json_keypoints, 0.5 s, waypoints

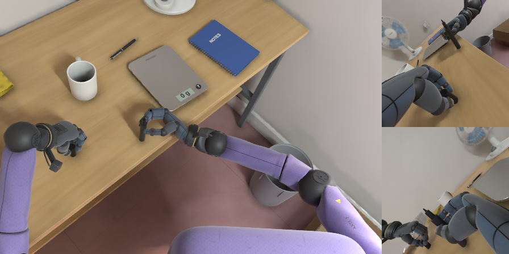R 598 271 74, -37 93 0, 93 37 1, 11, tips 17 24 105, 26 51 107, 7 51 107. L 533 460 35, -1 -1 -100, -83 56 0, 8, tips 15 -26 106, 26 -49 107, 7 -49 107. Camera 96 283 948, 50 -13 -86, 1 -99 16
{"right": {"points": [642.2, 159.0, 74.1, 583.3, 264.8, 74.3, 612.3, 276.3, 74.6], "thumb": [17.2, 24.0, 105.4], "index": [26.3, 50.8, 107.0], "middle": [7.2, 50.8, 107.0]}, "left": {"points": [534.1, 461.4, 154.9, 521.3, 467.8, 34.9, 544.1, 452.3, 34.9], "thumb": [15.4, -26.2, 105.5], "index": [26.3, -49.4, 106.6], "middle": [7.2, -49.4, 106.6]}}

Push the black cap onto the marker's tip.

{"right": {"points": [641.7, 159.7, 69.4, 588.0, 267.5, 69.6, 606.6, 274.9, 69.8], "thumb": [20.1, 50.3, 95.3], "index": [26.3, 32.1, 97.5], "middle": [7.2, 40.2, 102.5]}, "left": {"points": [534.2, 461.5, 154.9, 524.5, 465.7, 34.9, 541.1, 454.5, 34.9], "thumb": [18.5, -46.3, 98.4], "index": [26.3, -36.2, 100.5], "middle": [7.2, -42.2, 103.5]}}
